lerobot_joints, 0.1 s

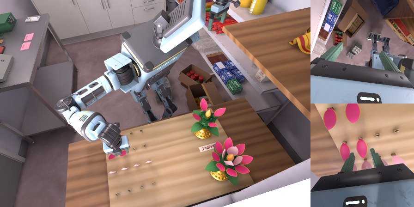R joints 128 95 -91 115 -87 98 -133, 364 -506 81, 1 0 -100, 43 90 0, 47. L joints 64 129 11 124 148 -107 33, 213 362 341, 0 0 -100, 0 -100 0, 110. Torso joints 393. Base. Camera 737 -523 890, -49 34 -81, 65 76 -7
{"right_j1.pos": 127.7, "right_j2.pos": 94.8, "right_j3.pos": -91.2, "right_j4.pos": 115.5, "right_j5.pos": -87.2, "right_j6.pos": 97.9, "right_j7.pos": -133.5, "right_grip.pos": 43, "left_j1.pos": 63.7, "left_j2.pos": 129.1, "left_j3.pos": 10.6, "left_j4.pos": 123.7, "left_j5.pos": 147.8, "left_j6.pos": -106.9, "left_j7.pos": 33.4, "left_grip.pos": 100, "t1.pos": 393.3, "forward.pos": 0.0, "left.pos": 0.0, "turn_left.pos": 0.0}

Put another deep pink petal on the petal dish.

{"right_j1.pos": 125.8, "right_j2.pos": 95.1, "right_j3.pos": -92.4, "right_j4.pos": 115.8, "right_j5.pos": -88.5, "right_j6.pos": 95.0, "right_j7.pos": -133.5, "right_grip.pos": 43, "left_j1.pos": 63.6, "left_j2.pos": 129.2, "left_j3.pos": 10.6, "left_j4.pos": 123.7, "left_j5.pos": 147.8, "left_j6.pos": -106.9, "left_j7.pos": 33.4, "left_grip.pos": 100, "t1.pos": 393.3, "forward.pos": 0.0, "left.pos": 0.0, "turn_left.pos": 0.0}
